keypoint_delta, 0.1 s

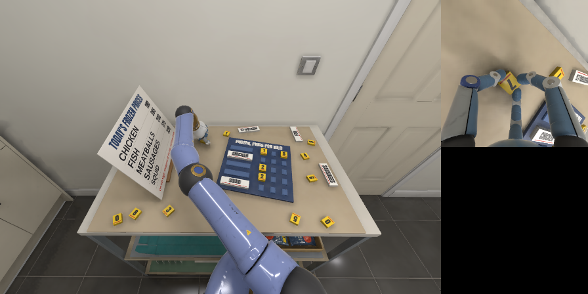R -85 651 709, 24 88 41, 97 -24 -5, 27, tips 0 -26 147, 12 7 142, -19 17 146. Base. Camera 682, 0 71 70, 100 0 0

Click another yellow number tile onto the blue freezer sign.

R500488500514497499485504501t500510497i499499500m507487495 B500500500
